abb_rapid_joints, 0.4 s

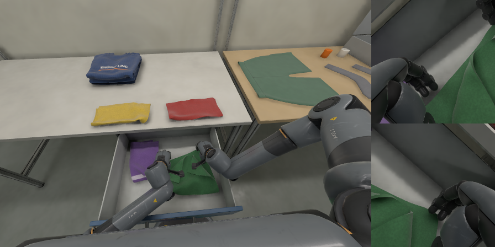R joints 67 53 -125 114 -6 -56 129, 438 -116 678, 4 1 -100, 99 9 4, 57, tips 17 10 123, 27 84 124, 6 84 125, -16 84 121. L joints -5 27 -55 109 -23 -64 66, 406 64 668, 2 0 -100, -100 0 -2, 57, tips 17 -10 124, 27 -83 125, 6 -84 125, -16 -84 121. Torso joints 617. Base. Head -5 52. Camera 125 -6 1364, 61 -5 -79, -9 -100 0
T_ROB_R: MoveAbsJ [66.8,53.0,-125.4,114.2,-6.3,-56.3,128.7], vmax, fine, tool0;
T_ROB_R: g_MoveTo 57.2;
T_ROB_R: Set_thumb [16.6,9.9,123.4];
T_ROB_R: Set_index [26.9,83.5,124.4];
T_ROB_R: Set_middle [5.6,83.6,124.7];
T_ROB_R: Set_ring [-15.9,84.0,120.8];
T_ROB_L: MoveAbsJ [-4.6,26.9,-55.2,108.8,-23.2,-64.5,65.9], vmax, fine, tool0;
T_ROB_L: g_MoveTo 56.8;
T_ROB_L: Set_thumb [16.8,-10.1,123.6];
T_ROB_L: Set_index [26.9,-83.1,124.7];
T_ROB_L: Set_middle [5.6,-83.7,124.8];
T_ROB_L: Set_ring [-15.9,-83.7,120.7];
Set_torso [616.8];
Set_base [0.0,0.0,0.0];
Set_head [-4.9,52.1];

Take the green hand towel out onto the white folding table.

T_ROB_R: MoveAbsJ [66.8,52.9,-125.3,114.2,-6.3,-56.5,128.7], vmax, fine, tool0;
T_ROB_R: g_MoveTo 57.1;
T_ROB_R: Set_thumb [16.7,9.5,123.4];
T_ROB_R: Set_index [27.2,83.7,124.4];
T_ROB_R: Set_middle [5.6,83.7,124.8];
T_ROB_R: Set_ring [-16.2,84.1,120.8];
T_ROB_L: MoveAbsJ [-4.4,28.2,-55.2,109.5,-21.9,-63.3,64.4], vmax, fine, tool0;
T_ROB_L: g_MoveTo 46.9;
T_ROB_L: Set_thumb [16.8,-16.0,123.6];
T_ROB_L: Set_index [26.9,-78.1,124.7];
T_ROB_L: Set_middle [5.6,-78.7,124.8];
T_ROB_L: Set_ring [-15.9,-78.7,120.7];
Set_base [0.1,0.0,0.0];
